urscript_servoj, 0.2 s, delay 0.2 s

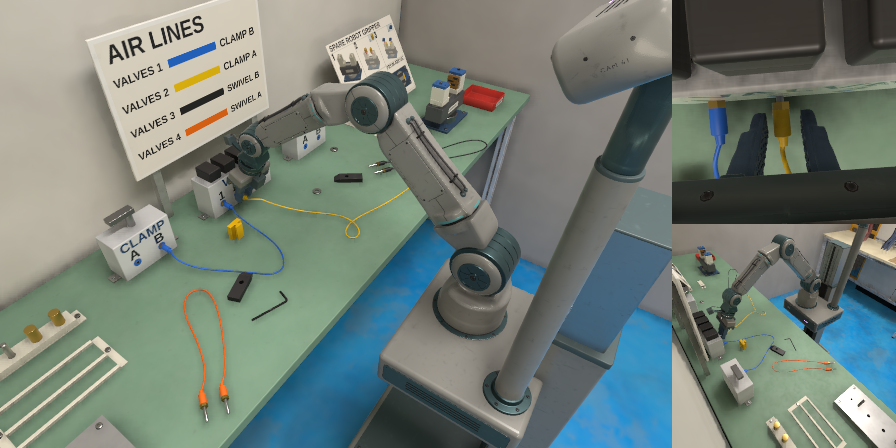R joints 1 40 5 85 -8 33 9, 726 24 43, 38 -1 -92, -1 -100 0, 27. Torso joints 455. Base. Camera -53 691 810, 43 -61 -66, -82 -57 0
servoj([0.0134, 0.7031, 0.0866, 1.4851, -0.1472, 0.5675, 0.1617])
rq_move(193)
set_torso([0.455])
set_base([0.000, 0.000, 0.0000])

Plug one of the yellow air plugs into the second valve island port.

servoj([0.0133, 0.7025, 0.0864, 1.4860, -0.1472, 0.5675, 0.1617])
rq_move(255)
set_base([0.000, 0.000, 0.0003])
